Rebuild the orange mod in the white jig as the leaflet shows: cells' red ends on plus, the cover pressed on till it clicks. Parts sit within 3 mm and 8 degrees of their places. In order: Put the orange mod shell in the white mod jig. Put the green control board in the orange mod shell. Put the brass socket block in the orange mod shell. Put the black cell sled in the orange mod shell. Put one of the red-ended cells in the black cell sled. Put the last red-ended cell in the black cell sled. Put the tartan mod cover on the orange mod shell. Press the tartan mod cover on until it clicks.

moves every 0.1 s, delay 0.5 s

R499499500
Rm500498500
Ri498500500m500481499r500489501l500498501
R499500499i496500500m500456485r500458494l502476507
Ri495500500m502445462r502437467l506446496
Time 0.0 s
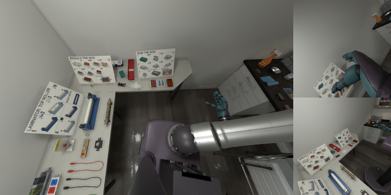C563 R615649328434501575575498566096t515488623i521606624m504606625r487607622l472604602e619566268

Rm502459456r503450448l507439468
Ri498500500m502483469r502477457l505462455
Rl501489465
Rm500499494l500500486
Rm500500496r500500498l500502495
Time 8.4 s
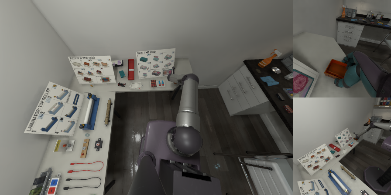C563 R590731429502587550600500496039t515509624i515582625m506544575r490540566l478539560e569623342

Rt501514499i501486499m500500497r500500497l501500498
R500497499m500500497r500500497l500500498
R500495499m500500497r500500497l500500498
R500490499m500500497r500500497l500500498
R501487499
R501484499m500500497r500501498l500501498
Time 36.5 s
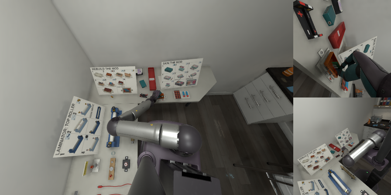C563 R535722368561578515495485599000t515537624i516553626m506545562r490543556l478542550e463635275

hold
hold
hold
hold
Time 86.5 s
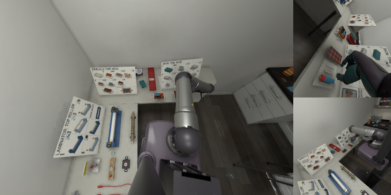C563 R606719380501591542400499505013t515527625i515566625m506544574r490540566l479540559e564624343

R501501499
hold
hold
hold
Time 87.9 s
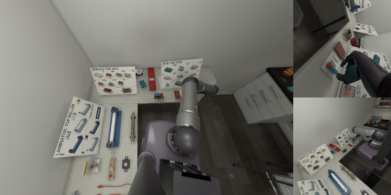C563 R612722380497587550400500493013t515527625i515566625m506544574r490540566l479540559e571628341

R497511499501500501500
R497518499
R497520499
R499519499
R499516499
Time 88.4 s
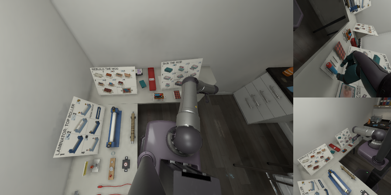C563 R612723380497587550400500493013t515527625i515566625m506544574r490540566l479540559e570628341

R499512499
R499507499
hold
hold
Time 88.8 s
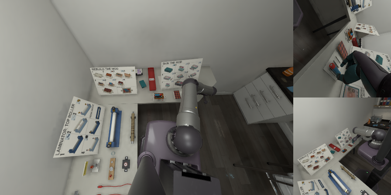C563 R611729381496586550400499493013t515527625i515566625m506544574r490540566l479540559e572632339

R500501499
Rt500506500i500498501
hold
Rt500506500i500497501
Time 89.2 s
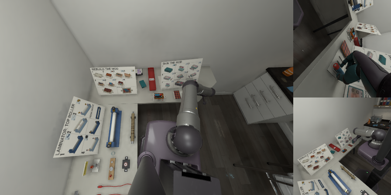C563 R611732381496586550400499493012t515527625i515565625m506544574r490540566l479540559e573634338

Rt500507499i500494500
Rt501507499i501493499
Rt501505499i500496499
R499500500t502510497i501492497m500500498r500500499l500500499
Rt502512497i502490497m500500497r500500497l500500497
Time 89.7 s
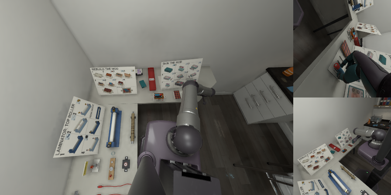C563 R611732380496586550400499493008t514530625i515563626m506544574r490540566l479540559e573635338

Rt502514496i502489496m500500497
Rt502515496i502488496m500500497r500500497
R499499499i502487496m500500497r500500497l501501498
R499497499t502516495i502486495m500500497l501501498
R499494499m500500497r500500497l501501498
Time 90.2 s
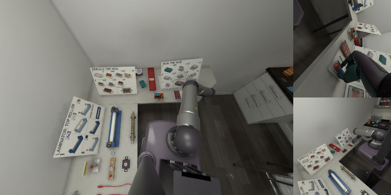C563 R611732381496586550400500493005t514532625i516560626m506544573r490540565l479540558e573635338

R499489500t502514496i502488496m500500497l500500498
R499486500t501509498i501492498m500500497r500501497l500500498
R500484499t501508498i501493498m500500497l500501498
R500485499l500500499
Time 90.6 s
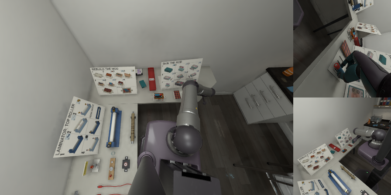C563 R611732380496586550400500493005t514532625i516560626m506544569r490540561l479541555e573634338

R500487499m500500499r500501500
Rm500500501l500500501
R500495499
hold
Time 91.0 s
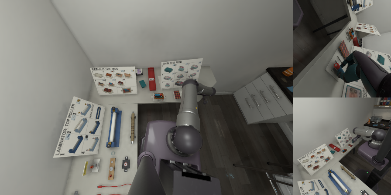C563 R611728381496586550400500493005t514532625i515560626m506544566r490541558l479541552e572632339

R500498499
hold
hold
R492493501500504500500
